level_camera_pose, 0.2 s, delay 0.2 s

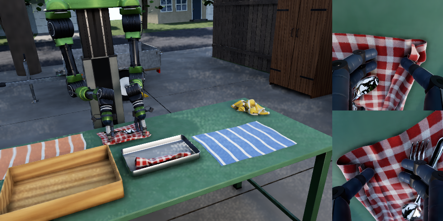R -343 656 1225, 0 100 0, -14 0 99, 42, tips 0 -31 145, 12 31 147, -12 26 147. L -174 655 1278, -1 100 2, 46 3 -89, 38, tips 0 30 145, 12 -25 147, -12 -25 147. Base. Camera 673, -2 39 92, 100 5 0
R414664556500600500486500599042t500500500i500500500m500500500 L457664569499600502546503411038t500500500i500500500m500500500 B500500500

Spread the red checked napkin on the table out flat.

R414665555500600501486499599068t500485500i500511500m500511500 L457665568498600503546503411054t500510501i500494500m500495500
